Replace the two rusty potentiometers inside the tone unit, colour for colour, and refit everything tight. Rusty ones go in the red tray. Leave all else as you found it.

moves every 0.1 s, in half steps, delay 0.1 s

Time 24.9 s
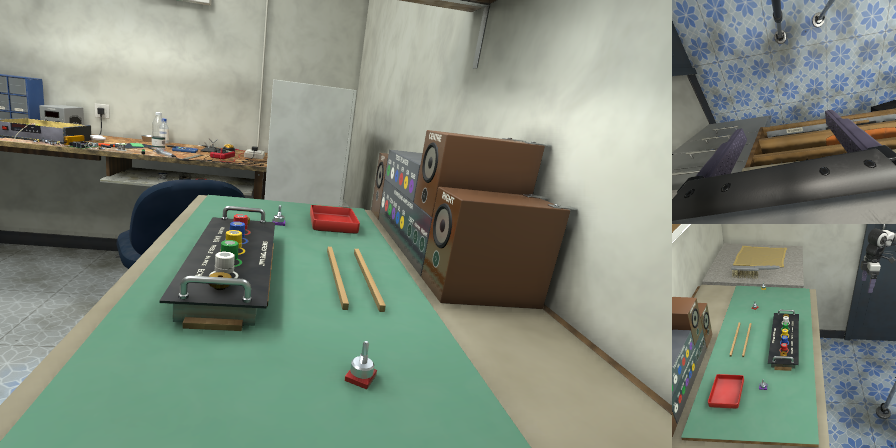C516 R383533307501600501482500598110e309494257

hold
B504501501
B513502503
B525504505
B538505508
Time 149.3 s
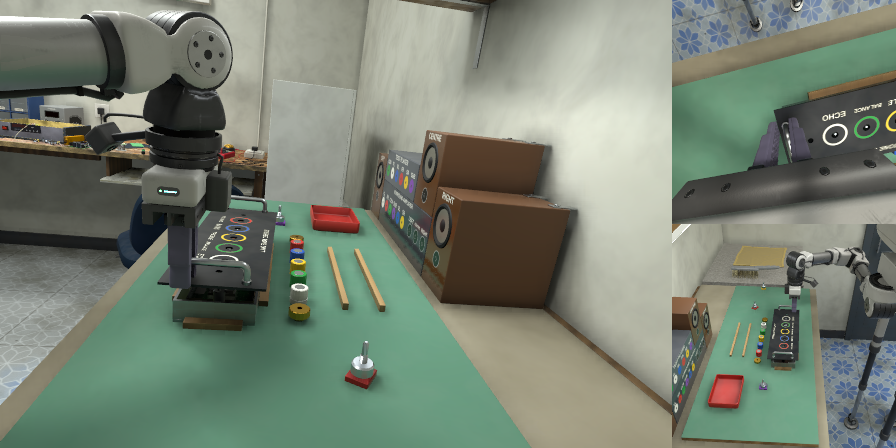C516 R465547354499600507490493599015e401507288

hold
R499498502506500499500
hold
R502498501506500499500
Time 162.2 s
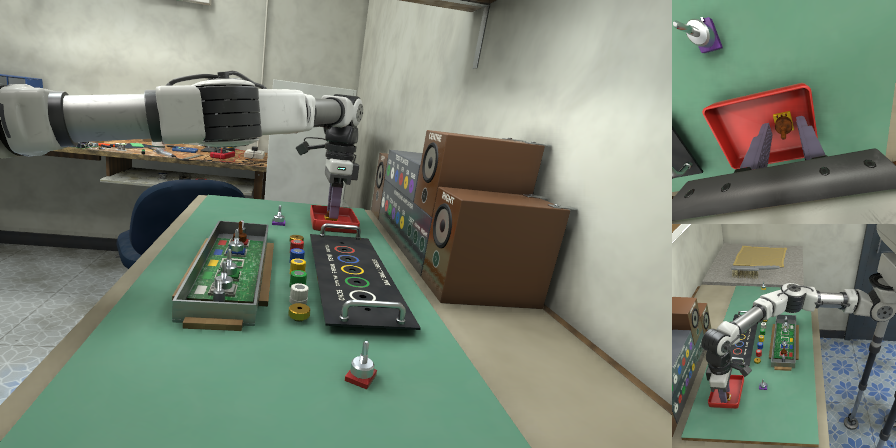C516 R505558480500600500489500599035e462504399

R500446500
R501448476500502500500
R502468431500506500500
R506488396500508500500
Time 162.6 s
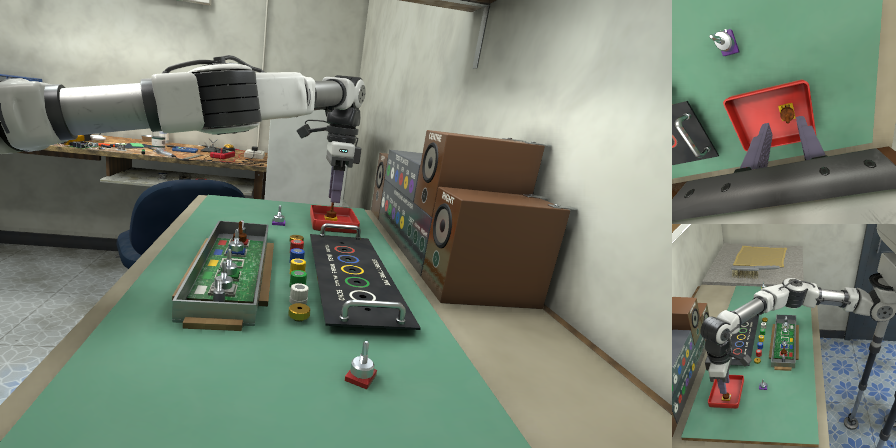C516 R505548477500600500490500599035e462499399

R506496386500510500500
R504500388499510502500
R503500390499510502500
R504500388500510500500
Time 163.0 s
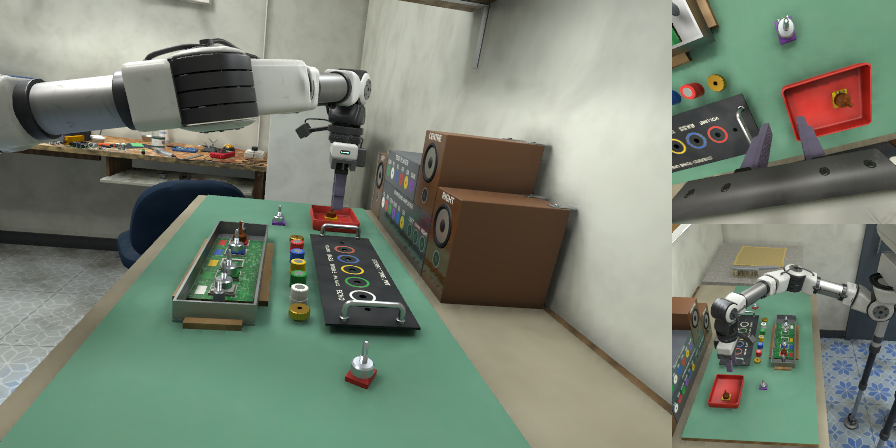C516 R506547453500600500497500600035e465497375

R504500388500510500500
R504500388499510502500
R503500390499508502500
R505500391499508502500
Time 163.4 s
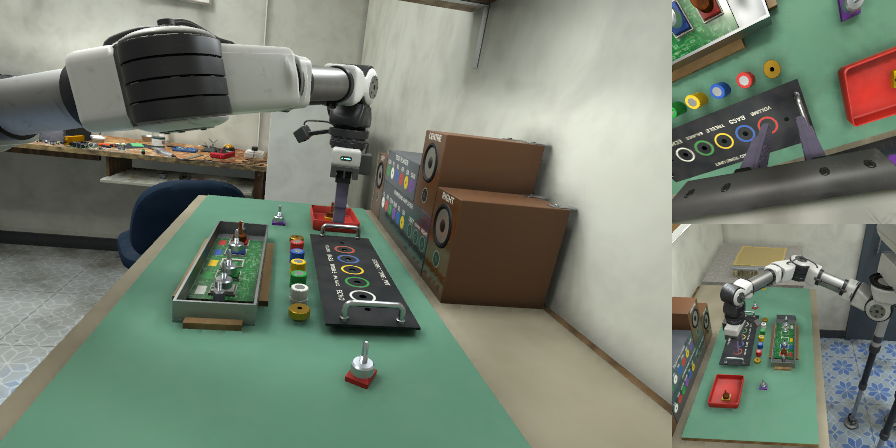C516 R507547429500600500504500600035e462496353

R505502391499510502500
R504502388500510500500
R504500388500510500500
R505500391500510500500
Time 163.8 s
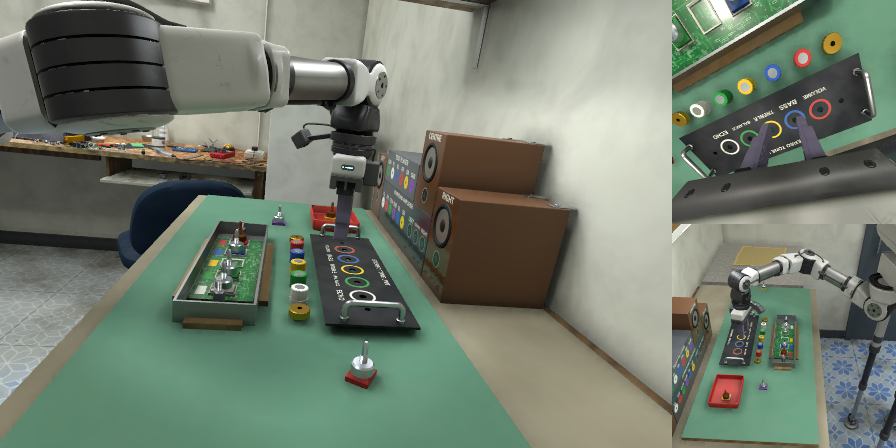C516 R508547405501600500511500599035e455496334

R505502391499510502500
R504502388499510502500
R504500388500510500500
R503500390500510500500
